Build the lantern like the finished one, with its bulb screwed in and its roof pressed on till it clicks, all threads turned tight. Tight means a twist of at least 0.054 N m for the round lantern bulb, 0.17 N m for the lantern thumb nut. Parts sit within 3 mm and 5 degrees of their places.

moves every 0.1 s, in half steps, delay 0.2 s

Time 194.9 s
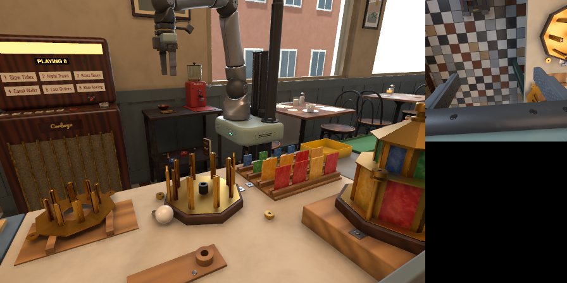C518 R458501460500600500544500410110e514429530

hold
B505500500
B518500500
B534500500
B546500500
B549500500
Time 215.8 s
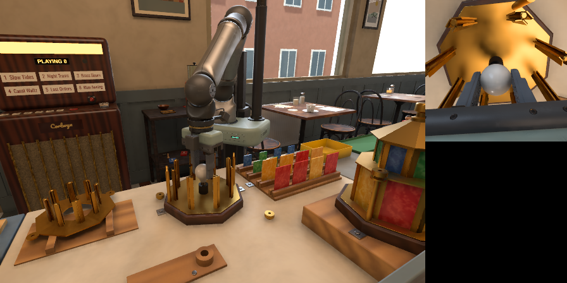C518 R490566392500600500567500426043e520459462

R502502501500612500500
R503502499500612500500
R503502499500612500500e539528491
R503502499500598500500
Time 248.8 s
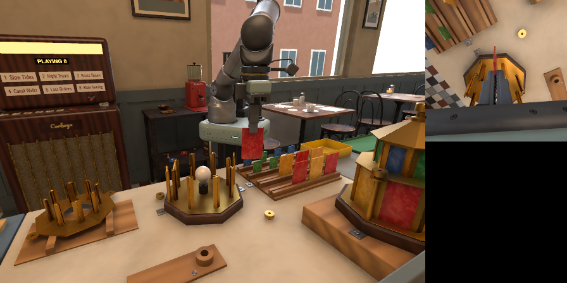C518 R520535390500600500503500400001e543453476

R398486472500556500500
R398486472500554500500
R398488470498550499500
R406494472499542502500e454536458
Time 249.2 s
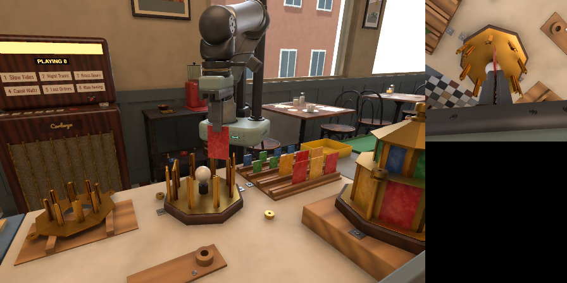C518 R498532383500600500460500408001e535458466

R423506479499532502500e462536463
R450522484500520500500
R473532492
R491528497
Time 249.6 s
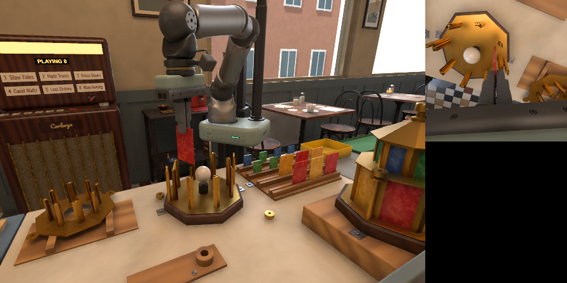C518 R479532378500600500435500424001e524466457

R498514499
hold
R502500501
hold
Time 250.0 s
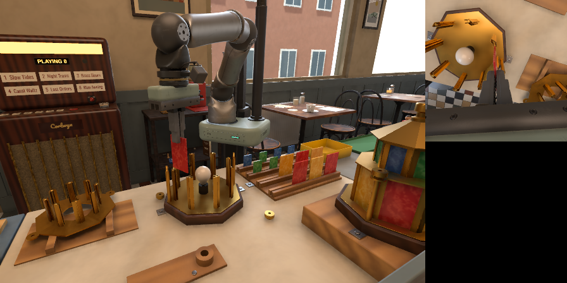C518 R476536377500600500434500425001e522469454

R500504500
R500514500
R502522501
R502524501
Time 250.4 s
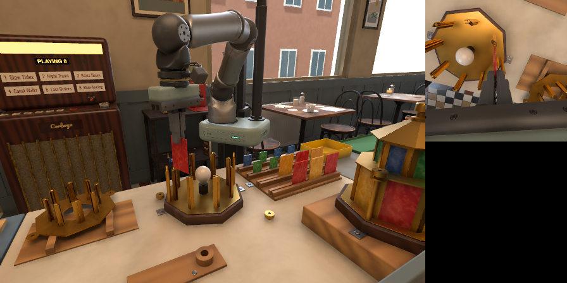C518 R477537377500600500434500425001e522469454

R500538500
R500560500
R500574500
R500576500
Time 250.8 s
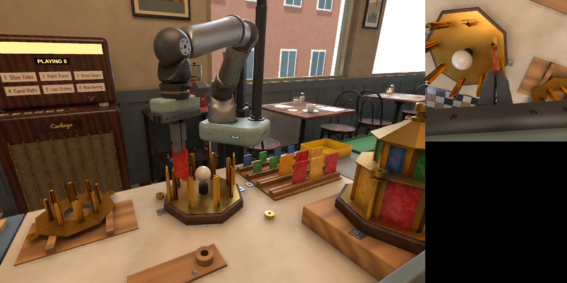C518 R477545377500600500434500425001e523471453

R499562502
R500542500e505518491
R500522500e508512496
hold
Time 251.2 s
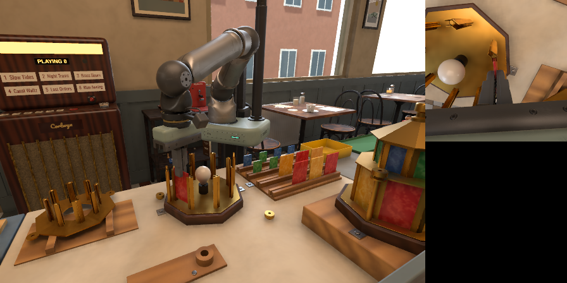C518 R477560377500600500434500425001e524476450

hold
R500502500500500500514
hold
R500500500
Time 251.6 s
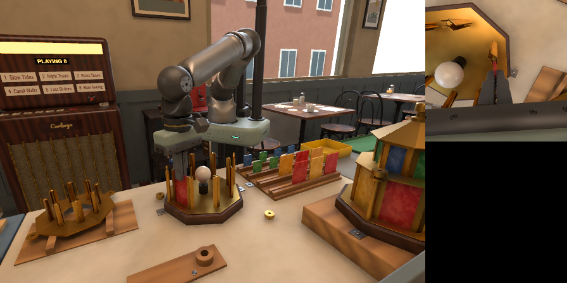C518 R477561377500600500434500425004e524477450

hold
R500496500
R500480500
R502460501
R516444508500498500500
